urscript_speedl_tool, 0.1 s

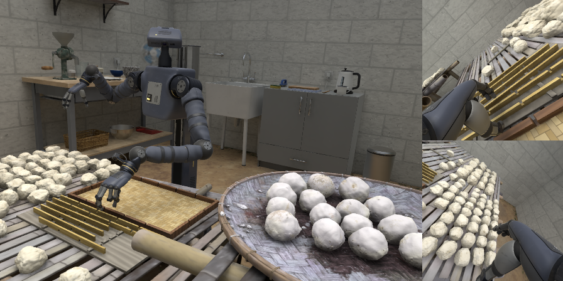R -737 302 1796, 0 100 0, -71 0 -71, 96, tips 15 -12 123, 21 106 124, 4 106 125, -13 107 122, -28 104 102. L -358 554 1109, -12 97 -20, 50 24 83, 54, tips 15 -12 124, 24 -78 125, 6 -83 125, -10 -40 66, -22 -39 60. Base. Camera 623, 1 25 97, 100 -6 0

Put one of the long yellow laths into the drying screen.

speedl(in_tool([0.000, 0.000, 0.000, 0.00, 0.00, 0.00]), a=5) # right
rq_move(0) # right
set_thumb([0.000, 0.000, 0.000]) # right
set_index([0.000, 0.000, 0.000]) # right
set_middle([0.000, 0.000, 0.000]) # right
set_ring([0.000, 0.000, 0.000]) # right
set_little([0.000, 0.000, 0.000]) # right
speedl(in_tool([0.000, 0.008, 0.036, 0.00, 0.00, 0.00]), a=5) # left
rq_move(164) # left
set_thumb([-0.001, -0.028, 0.000]) # left
set_index([0.000, 0.040, -0.001]) # left
set_middle([0.000, 0.037, 0.000]) # left
set_ring([0.000, 0.000, 0.000]) # left
set_little([0.000, 0.000, 0.000]) # left
set_base([0.000, 0.000, 0.00])
